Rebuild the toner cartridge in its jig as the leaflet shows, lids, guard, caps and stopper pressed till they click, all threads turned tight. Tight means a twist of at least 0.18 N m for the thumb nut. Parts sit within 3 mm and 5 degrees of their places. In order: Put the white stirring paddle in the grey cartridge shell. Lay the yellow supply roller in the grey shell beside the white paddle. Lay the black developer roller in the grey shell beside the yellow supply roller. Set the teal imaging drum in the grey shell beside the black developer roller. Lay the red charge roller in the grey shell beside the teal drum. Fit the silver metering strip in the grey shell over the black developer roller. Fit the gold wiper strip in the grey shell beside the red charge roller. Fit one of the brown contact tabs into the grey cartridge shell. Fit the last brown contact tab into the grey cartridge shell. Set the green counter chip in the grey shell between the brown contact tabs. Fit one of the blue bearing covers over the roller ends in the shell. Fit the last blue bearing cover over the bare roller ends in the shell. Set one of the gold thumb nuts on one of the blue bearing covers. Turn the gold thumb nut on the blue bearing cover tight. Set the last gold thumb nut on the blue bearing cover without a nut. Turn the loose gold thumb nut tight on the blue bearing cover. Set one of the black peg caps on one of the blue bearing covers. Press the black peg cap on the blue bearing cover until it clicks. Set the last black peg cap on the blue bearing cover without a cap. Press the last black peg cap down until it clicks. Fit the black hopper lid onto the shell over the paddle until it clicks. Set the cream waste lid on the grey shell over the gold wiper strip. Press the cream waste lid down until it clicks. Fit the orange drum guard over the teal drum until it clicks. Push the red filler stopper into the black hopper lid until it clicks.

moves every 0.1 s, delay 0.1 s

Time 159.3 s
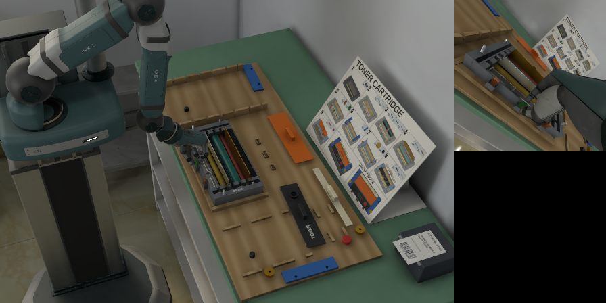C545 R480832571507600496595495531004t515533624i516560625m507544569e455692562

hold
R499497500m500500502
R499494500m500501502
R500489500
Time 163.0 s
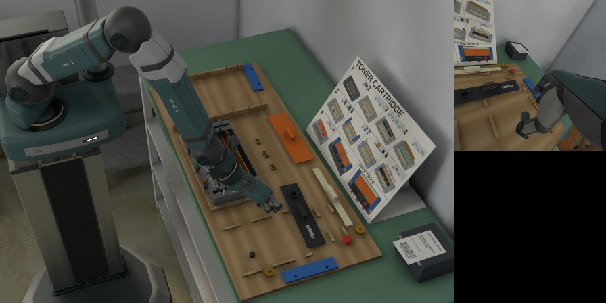C545 R528813510520595523578498438029t516517607i516577607m506544575e451687526

R529492457506514497500
R529492457506513497500
R529492457506513496500
R530491457506513496500
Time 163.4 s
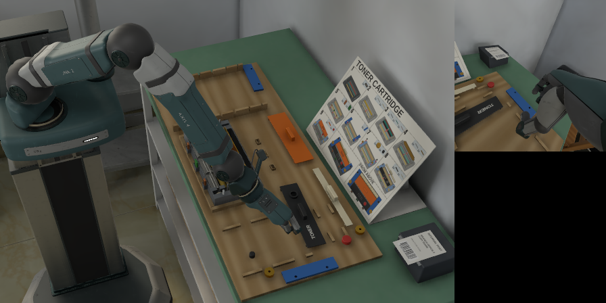C545 R541809492529592527564502423029t516517607i516577607m506544574e452693519

R529491457506513496500
R529491457506512496500
R529492458506512496500
R529492458506512496500
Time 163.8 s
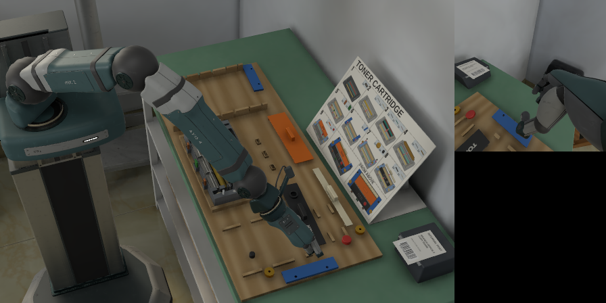C545 R555805474539587530549508413029t516517607i516577607m506544574e455702512

R528492460505511496500
R525493463504510496500
R519495472503508496500
R513496481502505497500
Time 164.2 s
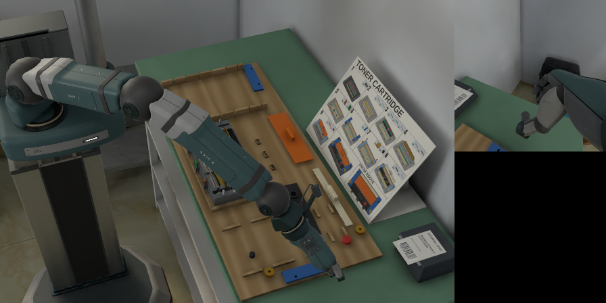C545 R566802460547583530537513408029t516517607i516577607m506544574e457718506

R507498489501503498500
hold
hold
hold
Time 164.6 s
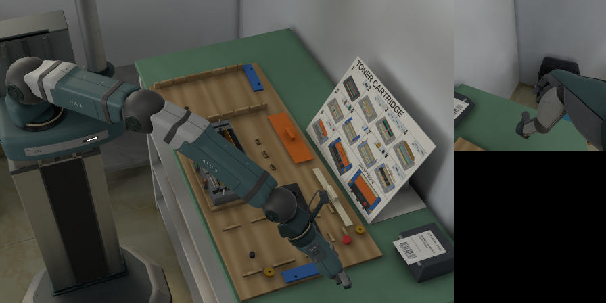C545 R570801455551581530533514407029t516517607i516577607m506544574e458726505

B499500500
B491500500
B476500500
B461500500
B451500500
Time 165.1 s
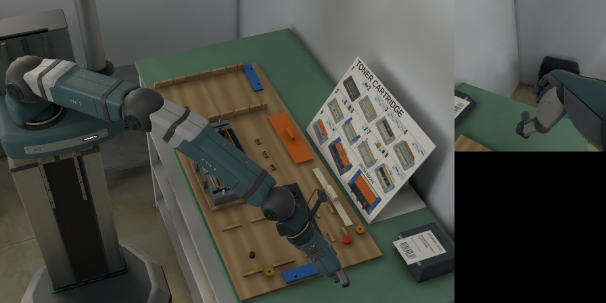C545 R568802458551581530533514407029t516517607i516577607m506544574e456725509

B448500500
B452500500
B462500500
B478500500
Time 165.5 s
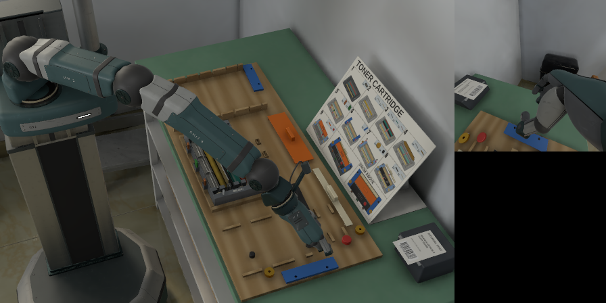C545 R561801479551581529533514406029t516517607i516577607m506544574e449725529

hold
hold
hold
hold
